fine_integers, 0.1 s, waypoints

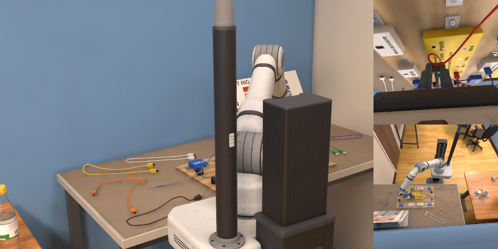R 525 -348 890, -4 55 -84, -100 -7 1, 14. Base. Camera -1044 737 1576, 85 -43 -29, -46 -89 -3
52483,-34831,88957,-19641,18366,5933,1375,0,0,0

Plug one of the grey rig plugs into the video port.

52507,-34867,88492,-19786,18349,5762,0,-2,-2,8
